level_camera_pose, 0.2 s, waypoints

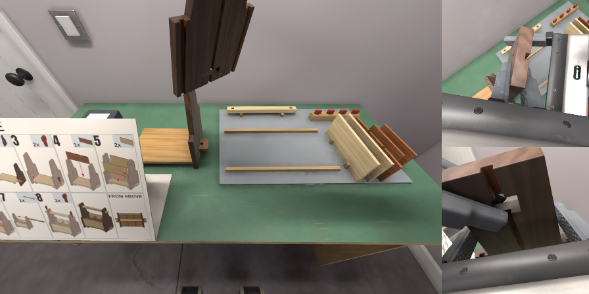R 0 -7 332, -70 17 70, 71 1 71, 103. L 8 -51 305, 32 72 62, 68 28 -68, 15. Base. Head 0 49. Camera 458, 0 75 66, 100 0 0
R500498333430517570571501571103 L502487326532572562568528432015 B500500500 E500500

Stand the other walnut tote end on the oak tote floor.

R500498333430517570571501571110 L502487326532571563568529433000
